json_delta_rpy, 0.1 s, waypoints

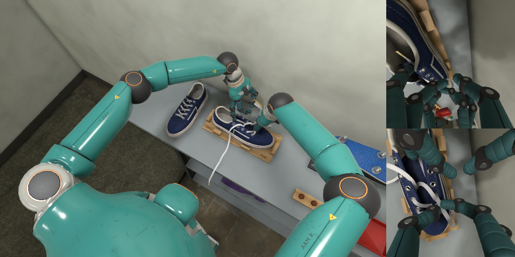R 583 -63 872, 19 19 -96, 98 -12 17, 15, tips 0 -17 145, 12 -8 133, -12 37 146. L 605 1 895, 5 -42 -91, 93 -31 20, 37, tips 0 12 146, 12 -72 147, -12 -12 147. Base. Camera 144 -131 1693, 31 31 -90, 54 -84 -10

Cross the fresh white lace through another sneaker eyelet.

{"right": {"position": {"x": -0.6, "y": -0.8, "z": 0.2}, "rotation": {"roll": 0.7, "pitch": 0.2, "yaw": 0.0}, "grip": 0.11, "thumb": {"thumb_x": 0.0, "thumb_y": 1.1, "thumb_z": -0.4}, "index": {"index_x": 0.0, "index_y": -0.3, "index_z": -0.2}, "middle": {"middle_x": 0.0, "middle_y": 0.6, "middle_z": 0.0}}, "left": {"position": {"x": -8.6, "y": 8.3, "z": 19.9}, "rotation": {"roll": -0.1, "pitch": -0.3, "yaw": 0.4}, "grip": 0.30, "thumb": {"thumb_x": 0.0, "thumb_y": -0.1, "thumb_z": 0.0}, "index": {"index_x": 0.0, "index_y": 0.2, "index_z": 0.2}, "middle": {"middle_x": 0.0, "middle_y": -0.1, "middle_z": 0.0}}, "base": {"forward": 0.3, "left": 0.2, "turn_left": 0.0}}
